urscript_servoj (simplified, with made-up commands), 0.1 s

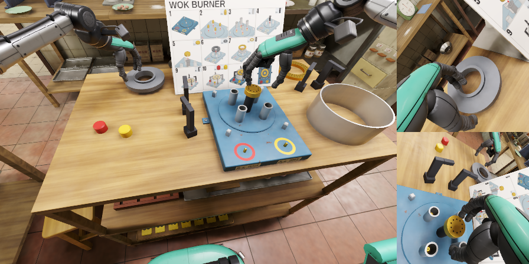R joints 104 70 -88 97 115 -67 -41, 518 -266 147, 0 -1 -100, 43 90 -1, 54, tips 15 13 124, 24 81 125, 6 82 125, -10 41 66, -22 39 59. L joints 92 24 -79 53 80 -56 1, 717 119 84, -1 0 -100, -89 46 1, 58, tips 15 -10 124, 24 -83 125, 6 -84 125, -10 -40 66, -21 -39 59. Torso joints 220. Base. Head -10 42. Camera 147 -15 424, 61 -12 -78, -17 -99 3
right: servoj([1.8097, 1.2235, -1.5444, 1.6908, 2.0113, -1.1679, -0.7157])
right: rq_move(112)
right: set_thumb([0.015, 0.013, 0.124])
right: set_index([0.024, 0.081, 0.125])
right: set_middle([0.006, 0.082, 0.125])
right: set_ring([-0.010, 0.041, 0.066])
right: set_little([-0.022, 0.039, 0.059])
left: servoj([1.6075, 0.4185, -1.3857, 0.9333, 1.3963, -0.9808, 0.0252])
left: rq_move(100)
left: set_thumb([0.015, -0.010, 0.124])
left: set_index([0.024, -0.083, 0.125])
left: set_middle([0.006, -0.084, 0.125])
left: set_ring([-0.010, -0.040, 0.066])
left: set_little([-0.021, -0.039, 0.059])
set_torso([0.220])
set_base([0.000, 0.000, 0.0000])
set_head([-0.1706, 0.7414])

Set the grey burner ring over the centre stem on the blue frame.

right: servoj([1.8097, 1.2240, -1.5443, 1.6922, 2.0117, -1.1675, -0.7149])
right: set_index([0.024, 0.082, 0.125])
right: set_ring([-0.010, 0.040, 0.066])
left: servoj([1.5822, 0.3824, -1.3748, 0.8746, 1.4068, -0.9465, -0.0409])
left: rq_move(101)
left: set_ring([-0.010, -0.040, 0.067])
set_base([0.000, 0.000, 0.0001])
